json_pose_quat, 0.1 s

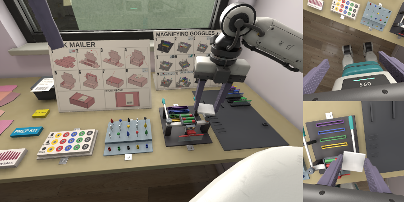R 321 -389 106, 0 -1 -100, -70 -71 1, 53. L 304 27 386, 0 0 -100, 0 -100 0, 128. Base. Head -33 40. Camera 141 -47 416, 64 -42 -64, -55 -84 0
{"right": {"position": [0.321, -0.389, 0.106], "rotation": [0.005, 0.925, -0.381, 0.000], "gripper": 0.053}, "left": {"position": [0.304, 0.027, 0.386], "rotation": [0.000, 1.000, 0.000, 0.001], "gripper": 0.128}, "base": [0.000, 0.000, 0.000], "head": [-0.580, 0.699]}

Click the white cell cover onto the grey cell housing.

{"right": {"position": [0.333, -0.346, 0.105], "rotation": [0.003, 0.959, -0.282, -0.001], "gripper": 0.043}, "left": {"rotation": [0.001, 1.000, 0.000, 0.000]}, "head": [-0.579, 0.698]}
